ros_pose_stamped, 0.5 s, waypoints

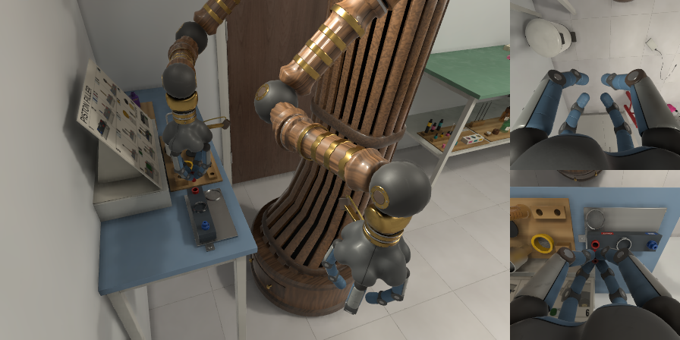R 564 28 920, 0 0 -100, 83 56 0, 7, tips 0 -13 178, 13 -1 179, 1 14 179, -14 0 178. L 415 546 925, -2 -2 -100, -86 -50 2, 40, tips 0 30 179, 30 0 179, 0 -30 179, -30 0 179. Base. Camera 775 732 1514, -40 -66 -63, -86 51 2
right_pose: {position: {x: 0.5645, y: 0.0277, z: 0.9197}, orientation: {x: 0.470, y: 0.883, z: -0.002, w: 0.001}}
right_gripper: {position: 0.0073}
right_thumb: {thumb_x: 0.0000, thumb_y: -0.0127, thumb_z: 0.1784}
right_index: {index_x: 0.0131, index_y: -0.0006, index_z: 0.1789}
right_middle: {middle_x: 0.0008, middle_y: 0.0142, middle_z: 0.1789}
right_ring: {ring_x: -0.0138, ring_y: -0.0003, ring_z: 0.1784}
left_pose: {position: {x: 0.4154, y: 0.5455, z: 0.9245}, orientation: {x: 0.867, y: -0.498, z: -0.002, w: 0.011}}
left_gripper: {position: 0.0397}
left_thumb: {thumb_x: 0.0000, thumb_y: 0.0297, thumb_z: 0.1789}
left_index: {index_x: 0.0296, index_y: 0.0001, index_z: 0.1785}
left_middle: {middle_x: 0.0000, middle_y: -0.0296, middle_z: 0.1785}
left_ring: {ring_x: -0.0297, ring_y: 0.0001, ring_z: 0.1785}
base: {forward: 0.0000, left: 0.0000, turn_left: 0.000}

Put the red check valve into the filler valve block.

right_pose: {position: {x: 0.5648, y: 0.0280, z: 0.9057}, orientation: {x: 0.470, y: 0.883, z: -0.001, w: 0.001}}
right_gripper: {position: 0.0000}
right_thumb: {thumb_x: 0.0000, thumb_y: 0.0067, thumb_z: 0.1663}
right_index: {index_x: -0.0158, index_y: -0.0004, index_z: 0.1589}
right_middle: {middle_x: -0.0012, middle_y: -0.0148, middle_z: 0.1579}
right_ring: {ring_x: 0.0148, ring_y: -0.0003, ring_z: 0.1594}
left_pose: {position: {x: 0.4156, y: 0.5458, z: 0.9243}, orientation: {x: 0.867, y: -0.498, z: -0.002, w: 0.011}}
left_gripper: {position: 0.0402}
left_thumb: {thumb_x: 0.0000, thumb_y: 0.0300, thumb_z: 0.1790}
left_index: {index_x: 0.0300, index_y: 0.0000, index_z: 0.1787}
left_middle: {middle_x: 0.0000, middle_y: -0.0299, middle_z: 0.1787}
left_ring: {ring_x: -0.0300, ring_y: 0.0000, ring_z: 0.1787}
